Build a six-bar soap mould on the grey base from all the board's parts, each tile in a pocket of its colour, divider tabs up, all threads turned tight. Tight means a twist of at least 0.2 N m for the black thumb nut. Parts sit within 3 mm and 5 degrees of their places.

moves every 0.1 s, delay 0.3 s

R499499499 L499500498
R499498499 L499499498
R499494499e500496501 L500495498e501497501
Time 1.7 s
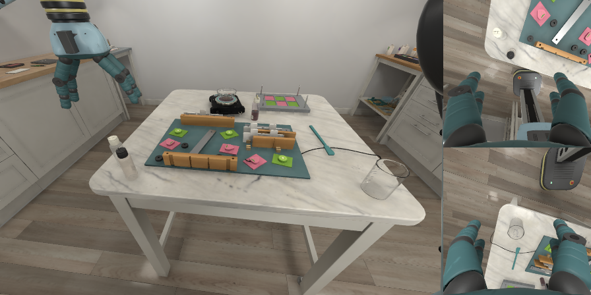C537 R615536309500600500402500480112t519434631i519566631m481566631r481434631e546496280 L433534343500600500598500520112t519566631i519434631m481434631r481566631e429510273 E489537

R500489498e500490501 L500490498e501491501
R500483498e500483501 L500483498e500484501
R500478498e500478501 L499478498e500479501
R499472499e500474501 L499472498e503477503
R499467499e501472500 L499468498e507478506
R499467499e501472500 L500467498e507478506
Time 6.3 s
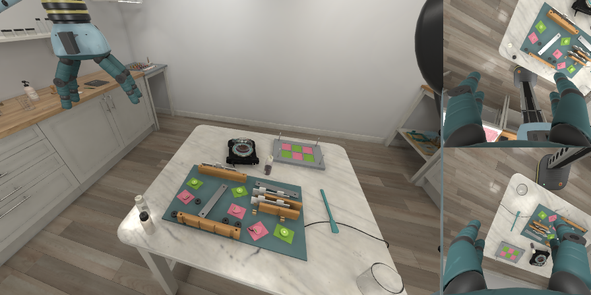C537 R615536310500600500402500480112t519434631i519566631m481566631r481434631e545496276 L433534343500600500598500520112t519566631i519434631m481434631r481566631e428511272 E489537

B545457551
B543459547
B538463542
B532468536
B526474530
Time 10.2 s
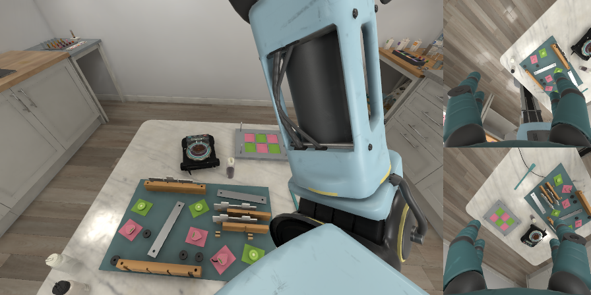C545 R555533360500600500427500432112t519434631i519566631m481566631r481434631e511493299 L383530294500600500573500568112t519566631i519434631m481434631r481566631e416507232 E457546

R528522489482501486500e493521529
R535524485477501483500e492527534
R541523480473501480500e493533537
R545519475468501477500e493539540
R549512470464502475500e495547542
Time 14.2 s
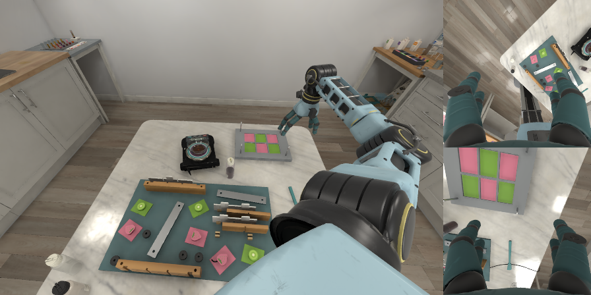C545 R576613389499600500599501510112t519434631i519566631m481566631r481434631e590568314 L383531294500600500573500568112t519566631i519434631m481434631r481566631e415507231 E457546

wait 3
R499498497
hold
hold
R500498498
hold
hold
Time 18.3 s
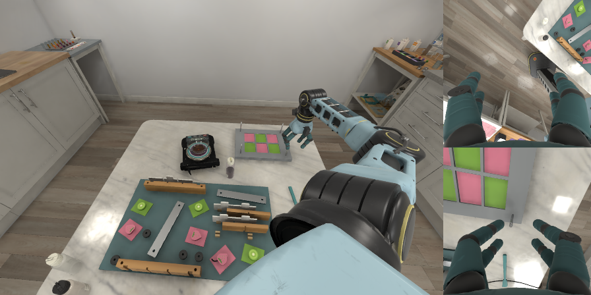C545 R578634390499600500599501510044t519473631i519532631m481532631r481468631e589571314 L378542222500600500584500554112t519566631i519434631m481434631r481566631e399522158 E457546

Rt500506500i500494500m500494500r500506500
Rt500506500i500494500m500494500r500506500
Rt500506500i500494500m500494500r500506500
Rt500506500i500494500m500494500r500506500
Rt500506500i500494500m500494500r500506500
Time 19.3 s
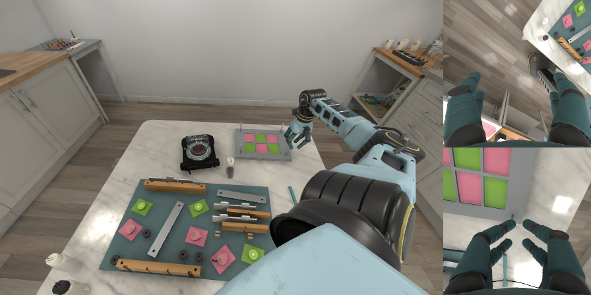C545 R578634390499600500599501510009t519491631i519516631m481516631r481484631e589571314 L378542222500600500584500554112t519566631i519434631m481434631r481566631e399522158 E457546

Ri500494500m500494500r500506500
Rt500504498i500493497m500494497r500506497
Rt500511494i500484491m500485492r500515492
Rt500504498i500495497m500496498r500504498
Ri500495497m500496498r500504498
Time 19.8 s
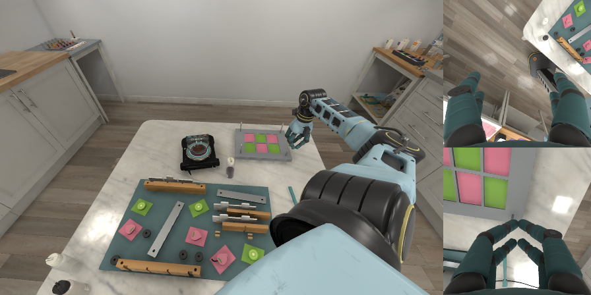C545 R578634390499600500599501510000t519495632i519509632m481507632r481493632e589571314 L378542222500600500584500554112t519566631i519434631m481434631r481566631e399522158 E457546

Ri500495498
Rm500496498r500504498
R501500499t500502499i500495498
R502505502
R503511504
R504520504
R504528503501500499500m500497499r500503499
R502534500
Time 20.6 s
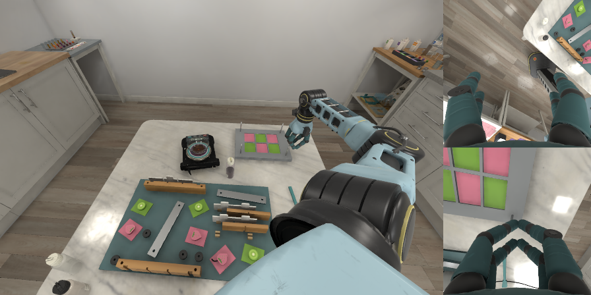C545 R578635390499600500599501510000t519495631i519508631m481506631r481494631e589570315 L378542222500600500584500554112t519566631i519434631m481434631r481566631e399522158 E457546

R501534494
R502525481m500497498r500503498
R503514469
R504505460i500496498
R506502453499500500500
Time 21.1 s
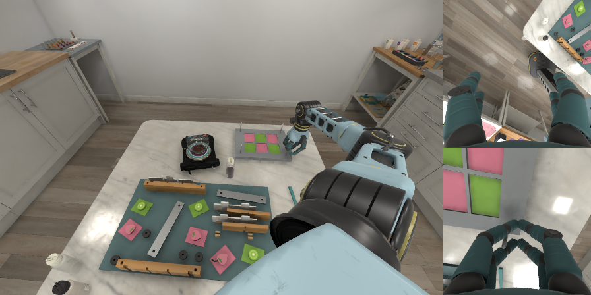C545 R579647390500600500599500510000t519495631i519508631m481507631r481493631e586572317 L378542222500600500584500554112t519566631i519434631m481434631r481566631e399522158 E457546

R508500452t499502499
R508499455
R508499460e511513463
R507499466e506515467 L501500497
R505499473
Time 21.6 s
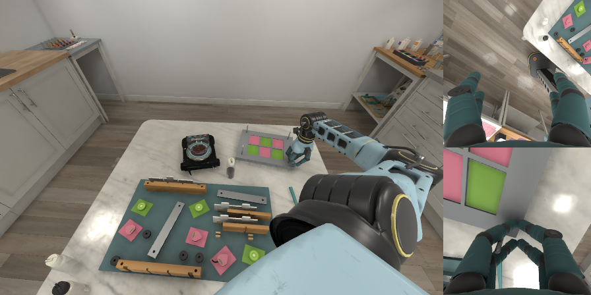C545 R580649375500600500600500510000t520494631i519508631m481507630r481493630e594575303 L378541222500600500584500554112t519566631i519434631m481434631r481566631e399522157 E457546

R504499479
Ri500496499
hold
hold
Ri500496498
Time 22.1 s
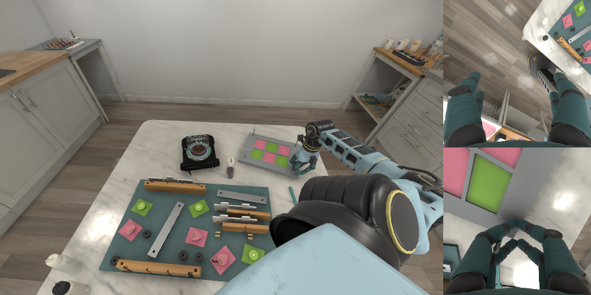C545 R582649365500600500600500510000t519494631i519508631m481507630r481493630e597580292 L378542222500600500584500554112t519566631i519434631m481434631r481566631e399523157 E457546

hold
hold
R500495500
R500489503
R500478504e500500502
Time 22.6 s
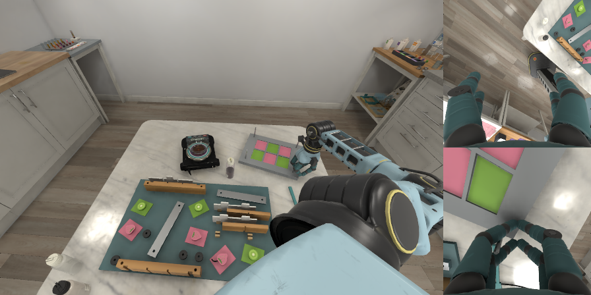C545 R582649365500600500600500510000t519494631i519507631m481507630r481493630e597580291 L378542222500600500584500554112t519566631i519434631m481434631r481566631e399523158 E457546

R500469503e498505500
R500465501e499505497
R500466500
R500472499
R500479499
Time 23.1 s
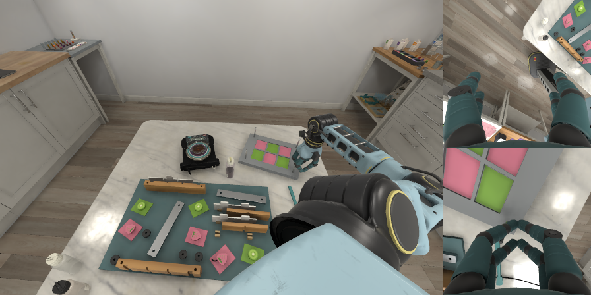C545 R582642366500600500599500510000t519495631i519508631m481507630r481493630e597580292 L378542223500600500584500554112t519566631i519434631m481434631r481566631e399522158 E457546

R500488499
R500494499r500504499
hold
hold
Rm500496499
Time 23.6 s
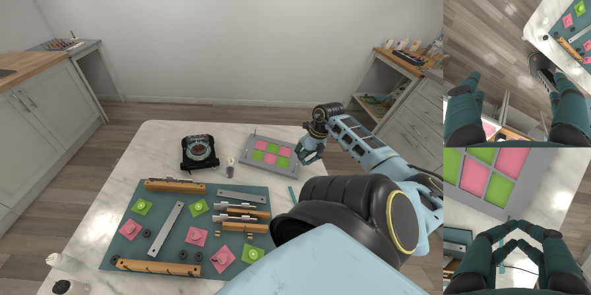C545 R582633366500600500599500510000t519495631i519508631m481507630r481493630e597579291 L378542223500600500584500554112t519566631i519434631m481434631r481566631e399522158 E457546

Ri500497499
hold
Ri500497498
R501500500
hold
hold
Rt500502499
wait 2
Re498504499
Rm500497498r500503498e495510499
Re492516499
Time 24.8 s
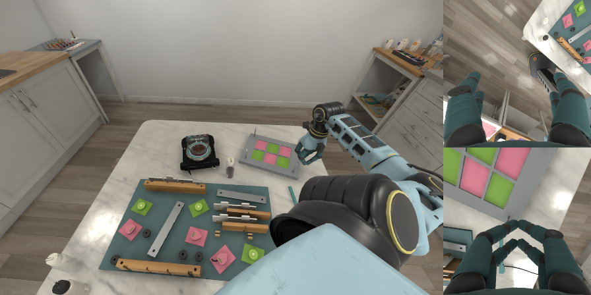C545 R582633366500600500599500510000t519495631i519508630m481507631r481494631e597579292 L378542223500600500584500554112t519566631i519434631m481434631r481566631e399522158 E457546

R498496499t500500499i500498499m500498499r500501499e492515499
R494488497500498500500t500490501i500507501m500507501r500493501e495509499
R482483492500495500500t500480501i500518501m500518501r500482501
R462484485500488500500t500477501i500521501m500521501r500479501
R443489478500483500500t500484500
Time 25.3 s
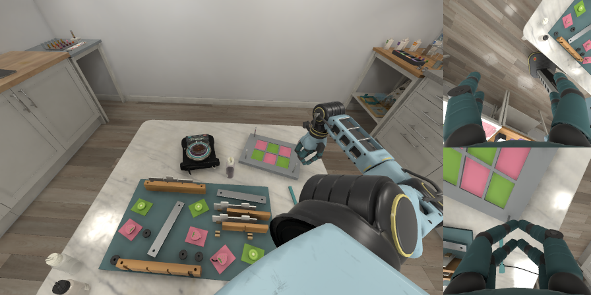C545 R582632366500600500599500510000t519494630i519508630m481507630r481493630e595583291 L378542223500600500584500554112t519566631i519434631m481434631r481566631e399522158 E457546

R430494472500479500500i500508500
R425497470500478501500t500498500
R423499469500477501500
R422499469499477501500t500501500i500500499e493498523
R422500470499476501500i500499500r500501500
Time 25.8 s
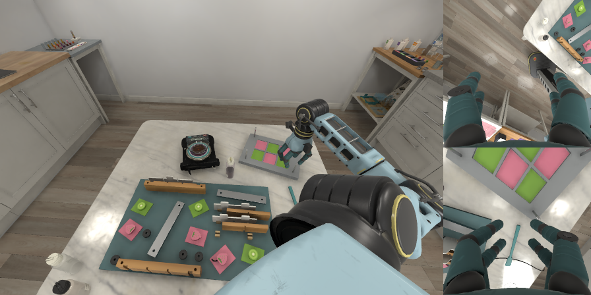C545 R562627359501600501595499530043t519470632i519529631m481528631r481472632e595584291 L378542223500600500584500554112t519566631i519434631m481434631r481566631e399522158 E457546

R422499469499476501500
R422500468499476502500i500499500
R424499466499477502500e477475554
R429500463499478502500e469480552
R435500461499479501500e460503540
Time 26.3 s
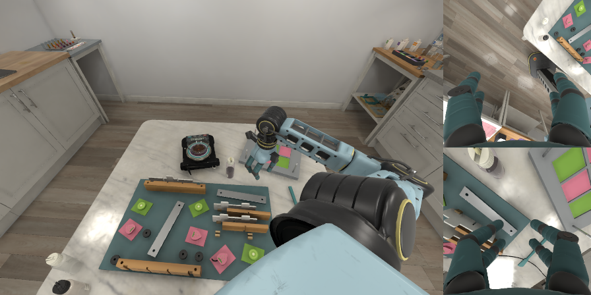C545 R530627347501600501580499560042t519471632i519528631m481528631r481472632e592582301 L378542223500600500584500554112t519566631i519434631m481434631r481566631e399522158 E457546

R438500456499478501500
R438499449500477501500e444534522
R441499441500476501500e441526522
R446502437500477501500e441517522
R452512436500478501500e443519513
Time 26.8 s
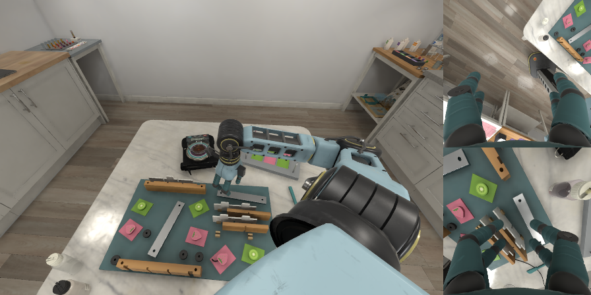C545 R502628332501600500558499582041t519471632i519528631m481529631r481472632e579580320 L378542222500600500584500554112t519566631i519434631m481434631r481566631e399522158 E457546

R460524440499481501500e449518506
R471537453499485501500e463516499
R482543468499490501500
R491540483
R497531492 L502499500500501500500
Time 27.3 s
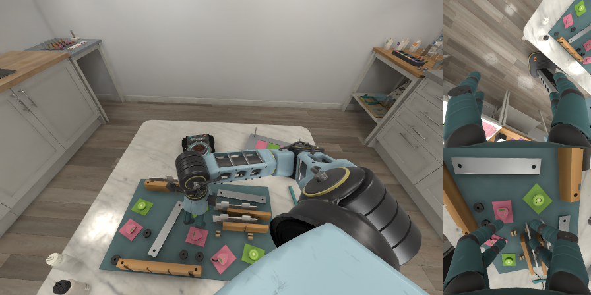C545 R481632307501600501530499595041t519471632i519528631m481528631r481472632e555590327 L378542222500600500584500554112t519566631i519434631m481434631r481566631e400522158 E457546

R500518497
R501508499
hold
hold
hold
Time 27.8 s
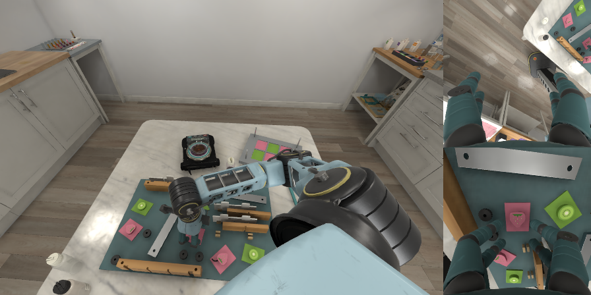C545 R477645301500600500524500597041t519471632i519528631m481529631r481472632e549594325 L378542222500600500585500553112t519566631i519434631m481434631r481566631e399522158 E457546

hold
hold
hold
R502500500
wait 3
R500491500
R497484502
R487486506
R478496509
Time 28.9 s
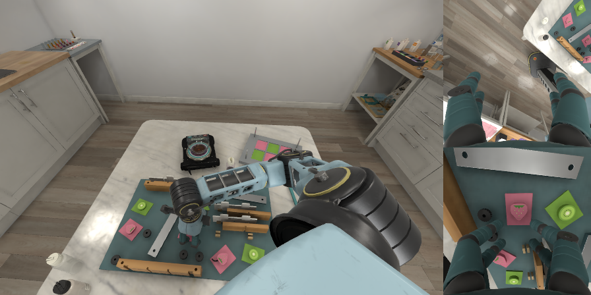C545 R477646301500600500524500597041t519471632i519528631m481529631r481472632e550594325 L378542222500600500585500553112t519566631i519434631m481434631r481566631e399522158 E457546

R480507508
R488513505
R496511502
hold
hold
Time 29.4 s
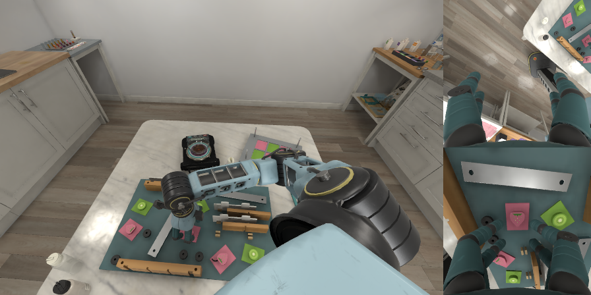C545 R472643304500600500524500597041t519471632i519528631m481529631r481472632e545595326 L378542222500600500585500553112t519566631i519434631m481434631r481566631e399522158 E457546

hold
hold
R501505500
R502511499
R502517499
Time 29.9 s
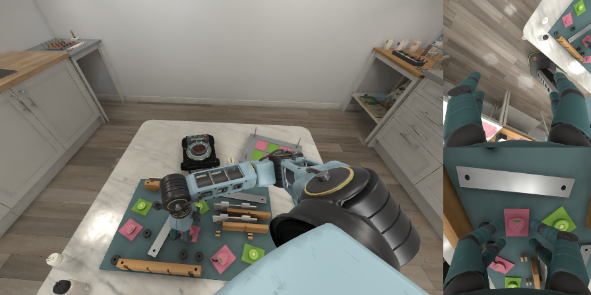C545 R470646304500600500524500597041t519471632i519528631m481529631r481472632e544595325 L378542222500600500585500553112t519566631i519434631m481434631r481566631e399523158 E457546

R501520499
R501518500
R501515500
R501509500
hold
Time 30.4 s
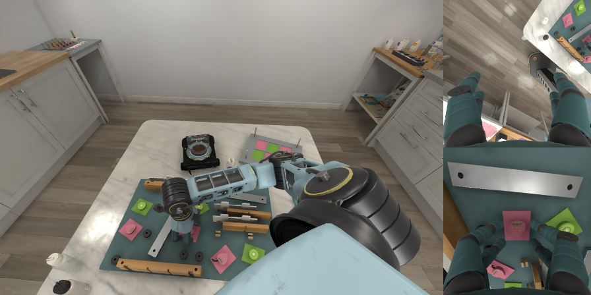C545 R470650304500600500524500597041t519471632i519528631m481529631r481472632e544596324 L378542222500600500585500553112t519566631i519434631m481434631r481566631e399522158 E457546

hold
Rt500501499
Rm500499499r500499499
hold
Rt500505500i500495500m500495500r500505500
Rt500504500r500504500
Rt500504500
Rt500504500i500495500m500495500r500505500
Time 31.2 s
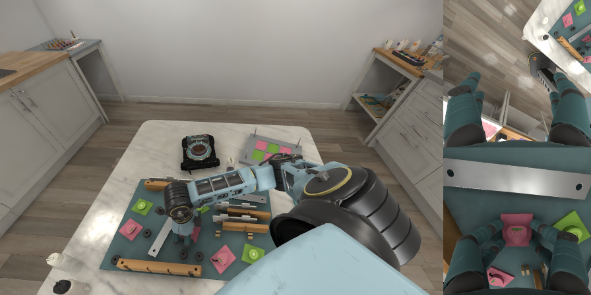C545 R470654304500600500524500597040t519472631i519528631m481528631r481472631e544597324 L378542222500600500585500553112t519566631i519434631m481434631r481566631e399522158 E457546

Rt500504500i500495500m500495500
Rt500499500i500495500m500495500r500501500
Rt500503499i500495499m500495499r500504499
Rt500508498i500487496m500487496r500512497
Rt500513496i500481493m500481493r500520493
Rt500514496i500479493m500479493r500521493
hold
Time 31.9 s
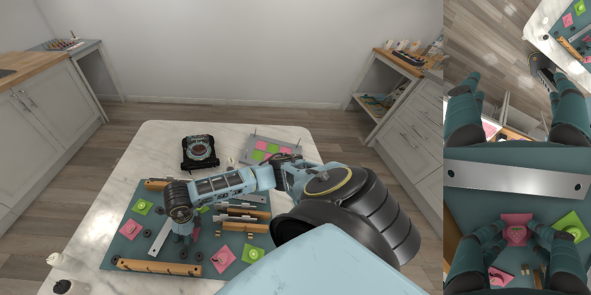C545 R470654304500600500524500597033t519475631i519524631m481524631r481475631e544597324 L378542222500600500585500553112t519566631i519434631m481434631r481566631e399522158 E457546

hold
R502491499
R503478501
R511459508500504500500 L502499500
R521447517500509500500e519482512
R535450529500515500500
R545461539500520500500
R552475545500523500500
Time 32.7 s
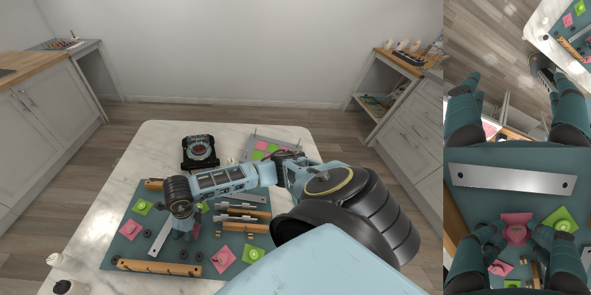C545 R472646305500600500526500597032t519475631i519524631m481524631r481475631e546595325 L378542222500600500585500553112t519566631i519434631m481434631r481566631e400522158 E457546

R555486547500525499500
R556493547500525499500
R555497548500525499500
R555498547501525499500 L501500499
R554499547501525499500
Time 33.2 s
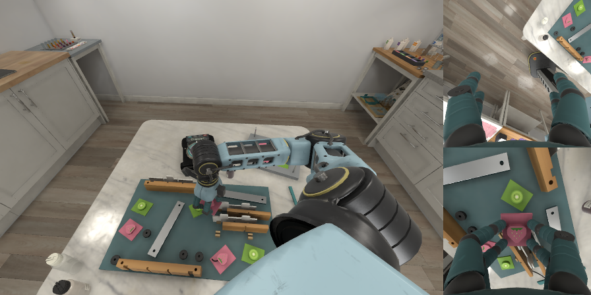C545 R490633322499600500553501585032t519475631i519524631m481524631r481475631e565581328 L378542222500600500585500553112t519566631i519434631m481434631r481566631e399522158 E457546

R554499547501525499500
R554499547501525500500
R555498548501525500500
R555498548501525500500
R555499547501525500500
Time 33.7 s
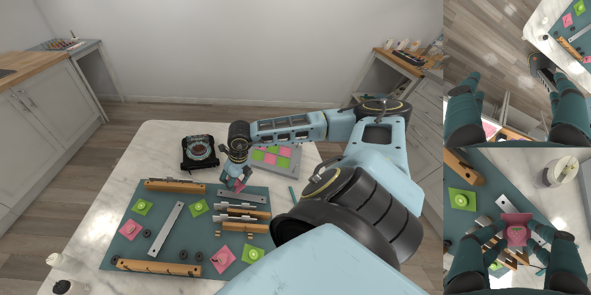C545 R513633342500600500580500560032t519475631i519524631m481524631r481475631e582556325 L378542222500600500585500553112t519566631i519434631m481434631r481566631e399522158 E457546

R555499547501525500500
R554499547501525500500
R554498547500525499500
R554499547500525499500
R554499546501524499500
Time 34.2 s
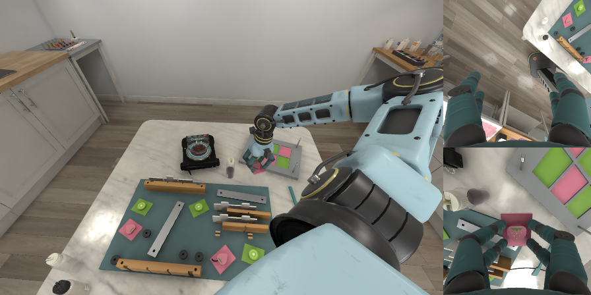C545 R535633361499600500596500528032t519475631i519524631m481524631r481475631e586539320 L378542222500600500585500553112t519566631i519434631m481434631r481566631e399522158 E457546

R554501546501524500500
R555502546501525499500
R554507546501525499500
R552513544501524499500
R543526535500519500500
